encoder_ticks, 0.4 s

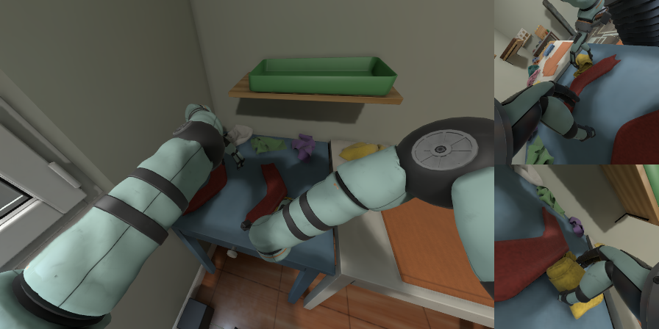R joints 124 10 -122 103 -153 93 -59, 510 24 764, 28 -7 -96, 92 -25 29, 53, tips 13 7 105, 18 73 106, 4 72 106. L joints 114 11 132 56 51 127 -2, 623 246 841, 0 -1 -100, 13 99 -1, 53, tips 13 -7 105, 18 -72 105, 3 -72 105. Torso joints 145. Base. Head 17 29. Camera 218 28 1259, 68 26 -68, 29 -96 -8
3462,2167,657,3216,310,3109,1376,53,13,7,105,18,73,106,4,72,106,3348,2170,3548,2687,2632,3487,2027,53,13,-7,105,18,-72,105,3,-72,105,145,0,0,2048,2244,2374

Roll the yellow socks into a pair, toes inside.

3447,2212,687,3207,355,3053,1331,40,13,12,105,18,66,106,4,63,106,3349,2170,3548,2687,2632,3487,2027,53,13,-7,105,18,-71,105,3,-72,105,145,0,0,2048,2243,2374
